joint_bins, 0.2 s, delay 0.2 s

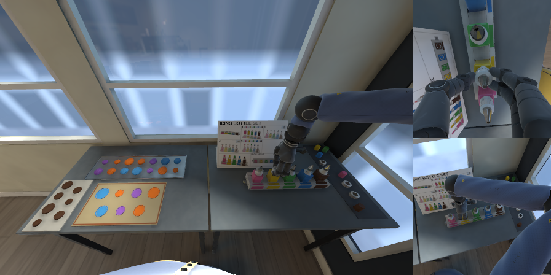R joints 110 44 -121 121 -69 4 -21, 643 -244 922, -1 0 -100, -100 -8 1, 24, tips 0 -23 176, 15 23 178, -15 23 177. Torso joints 703. Base. Camera 139 13 1526, 73 17 -66, 23 -97 -1

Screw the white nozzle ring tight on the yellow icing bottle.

126 130 131 129 127 127 200 15 128 128 128 128 128 128 128 128 128 127 128 128 128
